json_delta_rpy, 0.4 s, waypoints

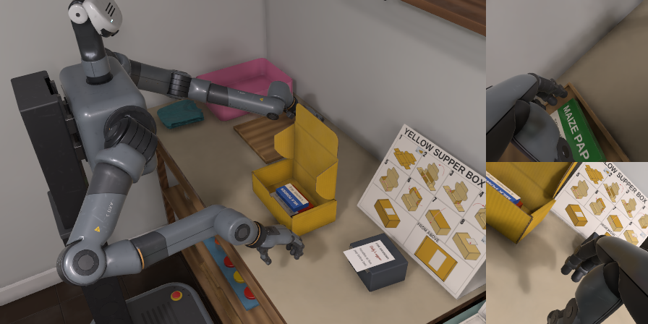R 341 -403 95, 13 -1 -99, 99 -1 13, 52, tips 17 12 123, 27 81 125, 6 81 124, -16 81 120. L 750 106 41, 1 0 -100, -100 9 -1, 96, tips 16 17 120, 30 -110 121, 6 -111 122, -18 -112 119. Base. Camera -108 -1217 1123, 32 73 -61, 89 -45 -6

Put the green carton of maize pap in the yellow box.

{"right": {"position": {"x": -0.1, "y": 0.2, "z": 0.1}, "grip": 0.55, "thumb": {"thumb_x": 0.1, "thumb_y": 0.0, "thumb_z": 0.0}, "index": {"index_x": -0.2, "index_y": -0.7, "index_z": 0.8}, "ring": {"ring_x": -0.2, "ring_y": 0.1, "ring_z": 0.0}}, "left": {"position": {"x": 0.2, "y": 0.0, "z": -8.6}, "rotation": {"roll": -0.1, "pitch": -0.1, "yaw": 0.0}, "thumb": {"thumb_x": 0.1, "thumb_y": 0.0, "thumb_z": 0.0}, "index": {"index_x": -0.3, "index_y": -0.1, "index_z": 0.0}, "middle": {"middle_x": 0.0, "middle_y": -0.2, "middle_z": 0.0}, "ring": {"ring_x": 0.3, "ring_y": -0.2, "ring_z": -0.1}}}
